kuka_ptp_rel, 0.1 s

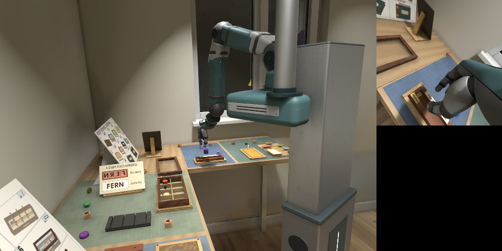R joints 8 61 114 -32 5, 555 -50 121, 1 5 -100, 98 -20 0, 14, tips 15 26 124, 15 68 126, 7 43 74. Torso joints 881. Base. Camera -399 738 503, 79 -57 -21, -60 -80 -5

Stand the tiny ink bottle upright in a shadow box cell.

PTP_REL {A1 2.28, A2 0.59, A3 -1.95, A4 1.65, A5 -0.50}
GRIP(13.7)
